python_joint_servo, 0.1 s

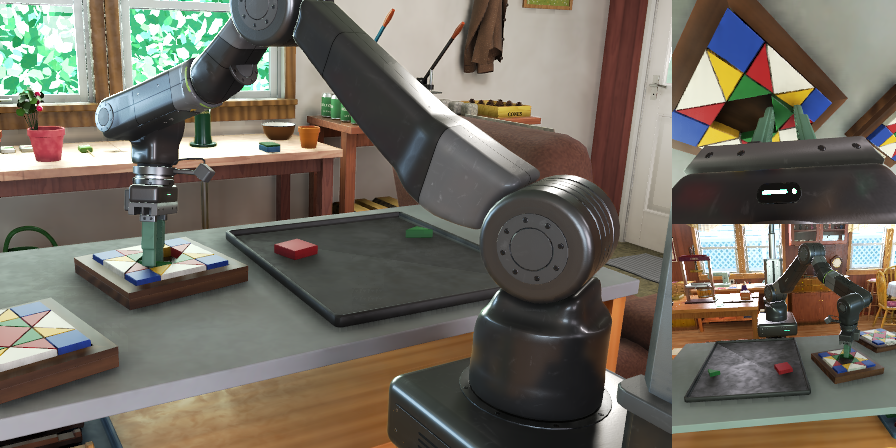R joints -26 64 46 11 77 -33, 661 272 910, -18 11 -98, -82 54 21, 28. Torso joints 496. Base. Camera -445 547 1278, 84 -47 -26, -48 -87 2
arm.servo_j([-0.461, 1.113, 0.805, 0.185, 1.338, -0.581])
arm.gripper.move(0.028)
torso.move(0.496)
base.move(0.000, 0.000, 0.000)

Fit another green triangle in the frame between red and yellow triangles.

arm.servo_j([-0.463, 1.115, 0.807, 0.185, 1.333, -0.580])
arm.gripper.move(0.023)
